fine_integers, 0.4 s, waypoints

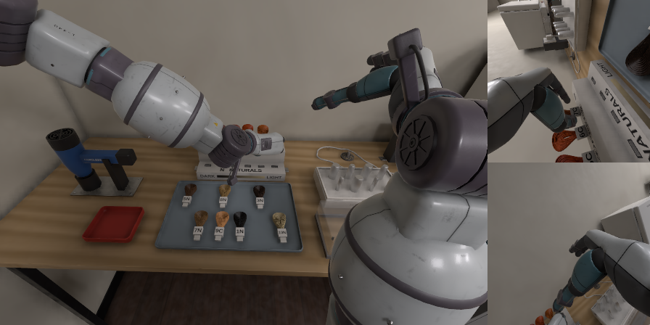R 673 25 402, 62 68 -39, 79 -52 33, 119, tips 21 -14 152, 30 130 154, 6 130 155. L 828 234 117, 79 41 -46, -48 88 -3, 19, tips 21 -30 153, 22 -85 155, 9 -54 87. Camera 226 36 541, 70 32 -63, 42 -91 0
67277,2465,40156,-20011,-13703,-15596,11900,2130,-1357,15191,2995,12958,15361,574,13026,15452,82833,23411,11735,-5298,19928,2785,1892,2107,-3019,15281,2247,-8530,15478,880,-5372,8713

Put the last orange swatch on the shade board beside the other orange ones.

67253,2451,40156,-20017,-13703,-15594,11900,2124,-1353,15192,2996,12954,15362,572,13022,15453,75333,23725,11732,-5815,23871,2260,1883,2136,-3048,15284,2250,-8514,15478,840,-5472,9234
